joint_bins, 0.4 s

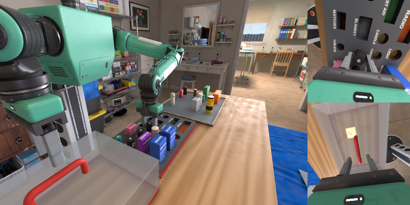R joints 86 97 -86 131 -90 89 -42, 364 -461 409, 0 1 -100, -97 25 0, 46. L joints 76 9 -103 104 74 -79 -7, 426 -67 240, -1 0 -100, 97 -26 -1, 43. Torso joints 662. Camera 627 -613 608, -29 88 -39, 95 31 -1

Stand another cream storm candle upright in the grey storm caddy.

128 128 128 128 128 128 128 107 130 129 130 130 130 126 128 97 128
